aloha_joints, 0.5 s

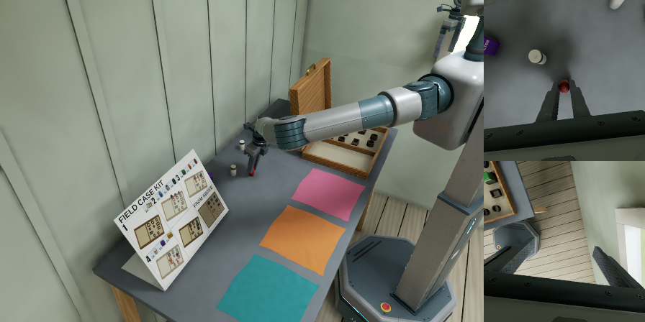R joints 148 89 -124 112 -79 111 -155, 404 -564 402, 0 0 -100, 0 -100 0, 128. L joints 71 70 -99 96 70 -56 50, 571 524 42, 20 5 -98, 27 -96 0, 22. Torso joints 795. Base. Camera -423 1299 1045, 64 -47 -61, -59 -81 0
[1.236, 1.213, -1.723, 1.675, 1.214, -0.978, 0.872, 0.17, 2.577, 1.547, -2.161, 1.956, -1.385, 1.945, -2.703, 1.00, 0.795, 0.000, 0.000, 0.000]

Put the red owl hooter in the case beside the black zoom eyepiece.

[1.266, 1.233, -1.706, 1.710, 1.228, -1.025, 0.869, 0.13, 2.578, 1.548, -2.161, 1.957, -1.386, 1.946, -2.703, 1.00, 0.796, 0.000, 0.000, 0.000]
